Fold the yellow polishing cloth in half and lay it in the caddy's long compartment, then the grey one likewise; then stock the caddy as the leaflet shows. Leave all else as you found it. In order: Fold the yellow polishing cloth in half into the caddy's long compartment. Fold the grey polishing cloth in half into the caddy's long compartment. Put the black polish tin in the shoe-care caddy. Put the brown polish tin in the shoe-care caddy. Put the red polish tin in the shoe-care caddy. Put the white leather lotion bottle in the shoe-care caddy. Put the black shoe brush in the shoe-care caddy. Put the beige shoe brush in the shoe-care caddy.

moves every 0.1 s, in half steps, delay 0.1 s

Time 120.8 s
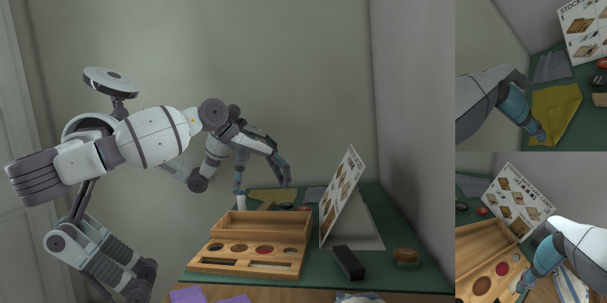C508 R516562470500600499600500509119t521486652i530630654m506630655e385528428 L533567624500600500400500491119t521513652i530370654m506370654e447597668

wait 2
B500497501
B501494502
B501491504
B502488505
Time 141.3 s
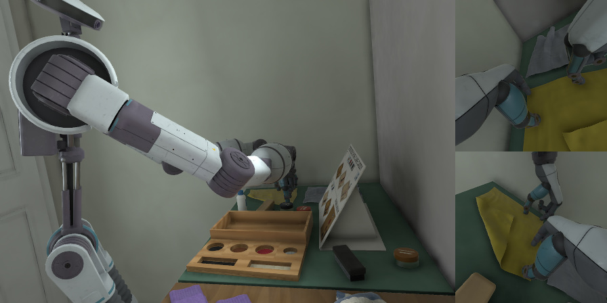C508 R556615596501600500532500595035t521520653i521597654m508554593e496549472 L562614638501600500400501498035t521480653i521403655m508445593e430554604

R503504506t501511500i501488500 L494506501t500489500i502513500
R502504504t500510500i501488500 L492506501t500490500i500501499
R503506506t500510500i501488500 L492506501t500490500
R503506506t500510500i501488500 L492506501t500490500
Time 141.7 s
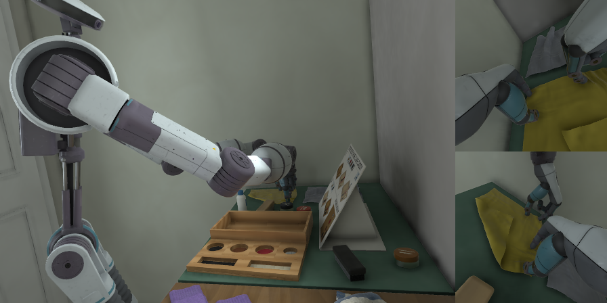C508 R557615597501600500532500595021t521529653i522586655m508554593e496549473 L561614638501600500400501498022t521468653i522406655m508445593e428555604

R503506506t500511500i501491500 L492506501t500490500
R503506506t500509500i501492500 L494508501t500494498i501510499m500500498
R501506506t500504500i501493499 L496508500t501485495i503521497m500501496
R500508504498500502500t500500499i501495499 L496508500t502478492i504529494
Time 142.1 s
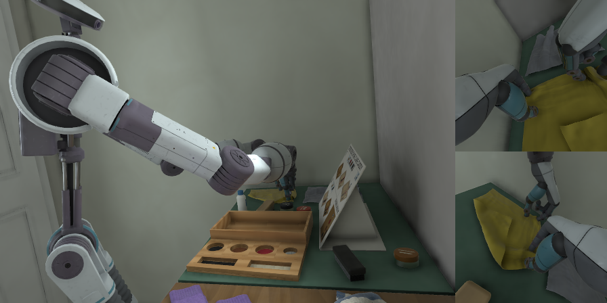C508 R557615598501600500532499595007t521539654i523580656m508554593e496548474 L560614639500600500400500498014t522462653i522409654m508446592e427555605

R500508504t501508498i502487497m500500498 L494506499m500500496
R500506504498500500500t501516495i503481494m500499496 L492504499t501487496i502515496m500500496
R500506504t501516495i503482494 L492502501t501490497m500500496
R500504504t501509497i502491497m501500496 L494504501t501489497i502512497m500500496
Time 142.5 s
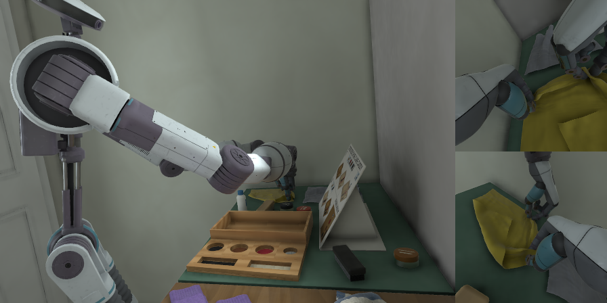C508 R558615599500600500532500595000t522547651i525567653m508554590e496548477 L558615638500600500400500498000t523447649i524427652m508446586e425556605

R503504506t500504499i501495499m501500496 L494506501t501488496i502514496m500500496
R503504508t500503499i500497499m500500496 L492506501t501487495i503515495m500500496
R501506508t500502500i500498500m500500496 L492508501t501487495m500500496
R501506508t500501500i499500500m500500496 L492510501t500488496i502514496
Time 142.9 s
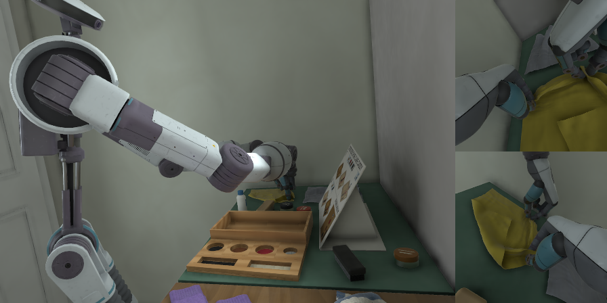C508 R558615600500600500532500595000t522546652i525566653m509554585e496547478 L557615638501600500400501498000t523446649i525426652m508446581e424557605

Rt500500501i500502501m500500496 L494510499t500489497i501513496m500499498
R502508504m500501498 Lt500490497m500498498
Rt500500501i500503501m500501501 Lt500492497i502512496
Rm500500504 Lt500494498i502510497
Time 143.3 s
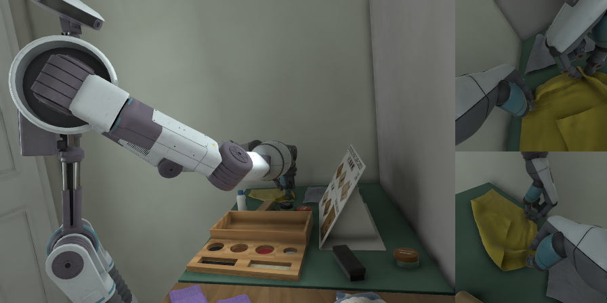C508 R558615601500600499532501595000t522544653i525568654m509555582e496546480 L557615638501600500400501498000t523446650i524426653m508444579e424557605

Ri499502501m500500505 Lt500496499i501508498
Rm500500505 Lt500497499i501507498
Lt500498500i501506499
R502510502t500504499i500497500m500500502 Lt500498499
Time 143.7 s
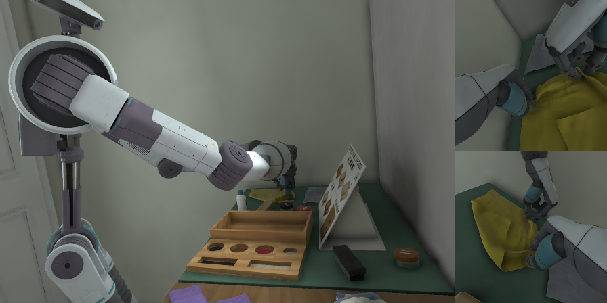C508 R558615601500600499532501595000t521544653i525568654m509554588e496546480 L557615638501600500400501498000t523446651i524425653m508444578e423557605

Rt501508497i501493498m500500499 Lt500497499
Rt502512496i502490496m500500496 Li501507498
Rt501511497 L496512502
Rm500500496 Li501507498
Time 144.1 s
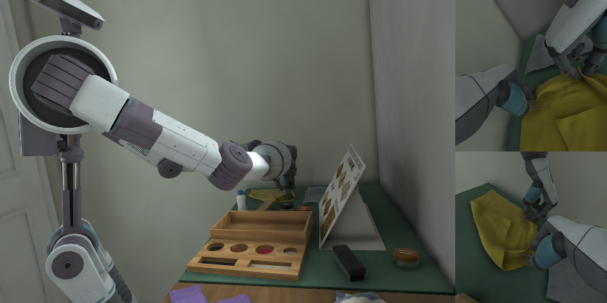C508 R558615601500600500532500595000t522547652i525567654m509555585e496546480 L557615638501600500400501498000t523446651i524426654m508444578e423558605

Ri501491497m500500496
hold
Rm500500496
Rm500501497
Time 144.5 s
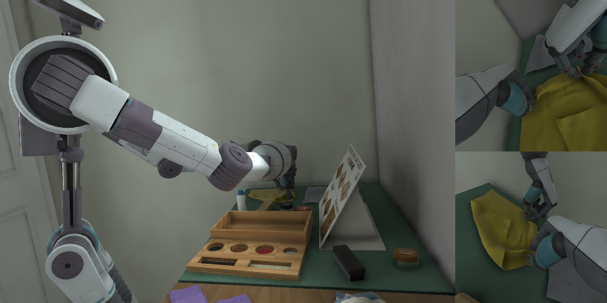C508 R558615601500600500532500595000t521548652i525567654m509555582e496546479 L557615638501600500400501498000t523446651i524425654m508444578e423558605

R500500500 L496506502
R498488500 L496496500
R498468502 L494480501
R497446504 L494462501
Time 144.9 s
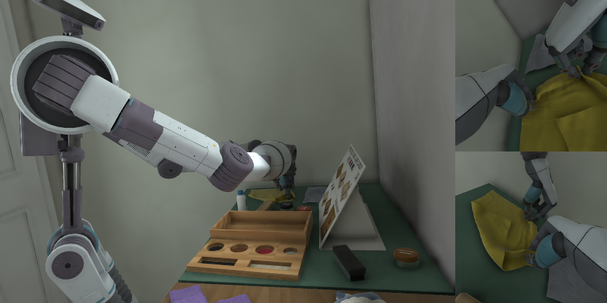C508 R558612601500600500532500595000t521548652i525567654m509556579e497546478 L556613639500600500400500498000t523446651i524426654m508444578e422558606

R489436505 L492452499
R481438506 L486454498
R475434507 L478454503
R467426510 L475446509
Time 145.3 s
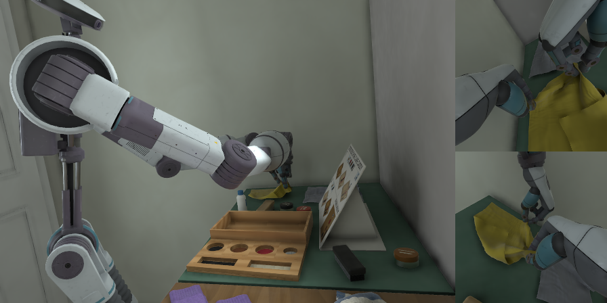C508 R555599603501600500532500595000t521548652i525567654m509556579e498544477 L554603638501600501400501498000t523447651i524426654m508444578e420557608

R459424513 L469444510
R453426514e511486495 L465446510
R449428514e512484499 L461448511
R444430517 L457448513
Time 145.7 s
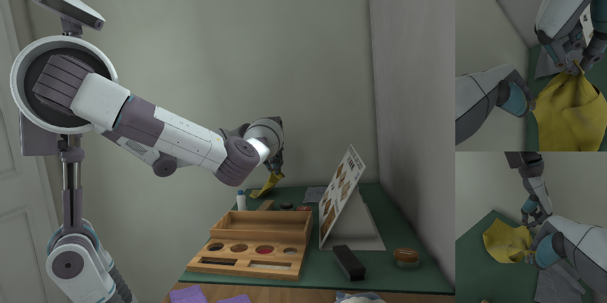C508 R546582605501600500532500595000t521548652i525567654m509556579e501542474 L547590641501600501400501498000t523447651i524426654m508444578e415557613

R436436520 L451450514
R428440523 L446456517
R422444523 L442460517
R421448526 L440460519
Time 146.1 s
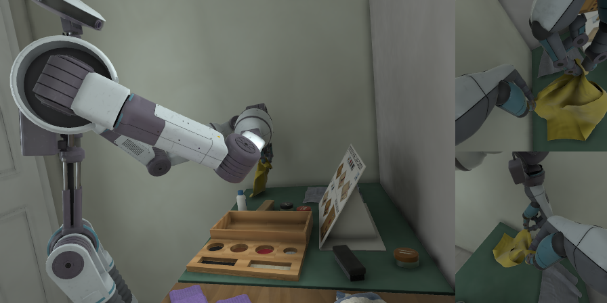C508 R532568610501600500532500595000t521548652i525567654m509556579e502540476 L536579644501600501400501498000t523447651i524426654m508444578e406556619

R419456526 L440466519
R418462524 L440472517
R418470524 L438476520
R422474523 L440480519
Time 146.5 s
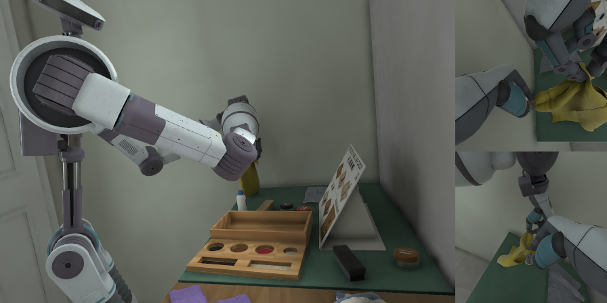C508 R512557616501600500532500595000t521548652i525567654m509556579e499540483 L522571648501600501400501498000t523447651i524426654m508444578e392555625

R434482522 L452484516
R454490516 L467490510
R477496507 L482496504
R494498501 L494500501
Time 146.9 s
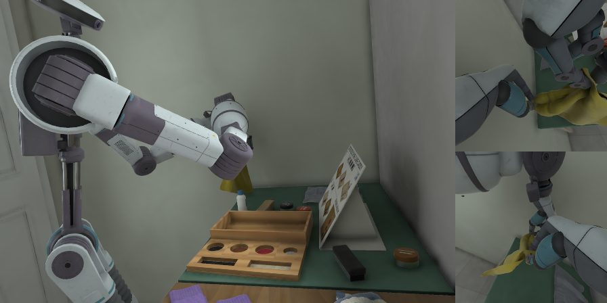C508 R502554619501600500532500595000t521548652i525567654m509556579e497540487 L514568651501600500400501498000t523447651i524426654m508444578e386554627

hold
hold
L500502500
hold
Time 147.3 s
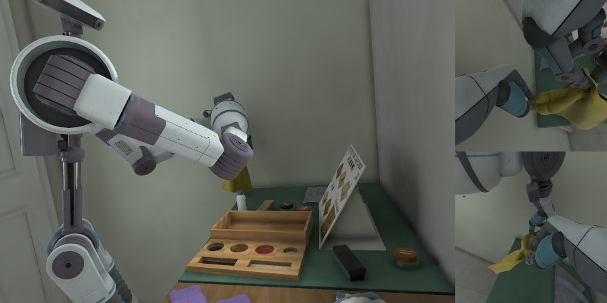C508 R502554619500600500532500595000t521548652i525567654m509556579e497540487 L513568651500600500400500498000t523447651i524426654m508444578e385554628

L500502500
R500502500 L500502500
hold
L500502500
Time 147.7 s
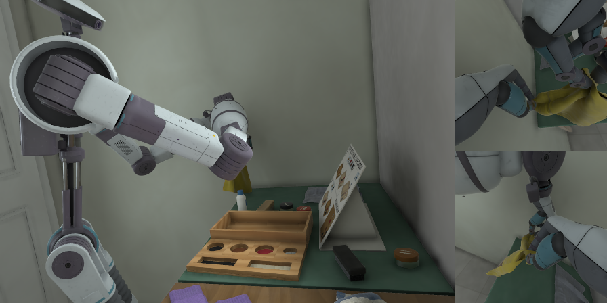C508 R502554619500600500532500595000t521548652i525567654m509556579e497540487 L513568651500600500400500498000t523447651i524426654m508444578e385554628

hold
hold
hold
hold
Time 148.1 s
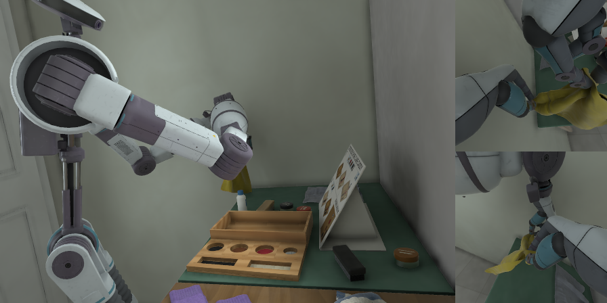C508 R502554619500600500532500595000t521548652i525567654m509556579e497540487 L513568651500600500400500498000t523447651i524426654m508444578e385554628

hold
hold
hold
hold
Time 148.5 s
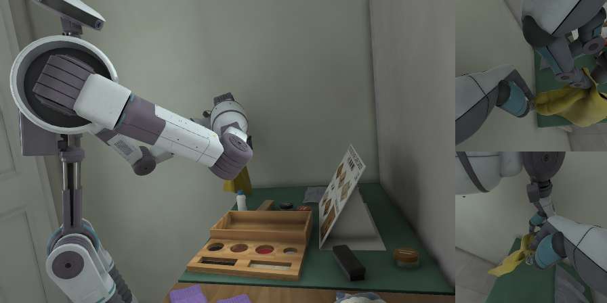C508 R502554619500600500532500595000t521548652i525567654m509556579e497540487 L513568651500600500400500498000t523447651i524426654m508444578e385554628

hold
hold
hold
hold
